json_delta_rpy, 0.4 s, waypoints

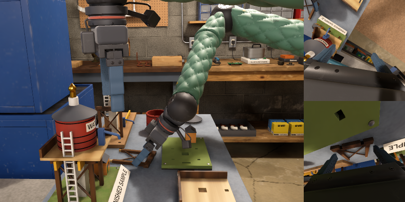R 731 -476 21, 53 -32 -78, 51 86 0, 110. L 858 -160 298, 0 0 -100, 0 100 0, 110. Base. Camera 922 327 416, -26 -93 -26, -96 28 -2

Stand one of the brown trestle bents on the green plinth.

{"right": {"position": {"x": -0.4, "y": 0.3, "z": -3.8}, "grip": 0.64}, "left": {"position": {"x": -0.1, "y": 0.1, "z": 0.1}}}
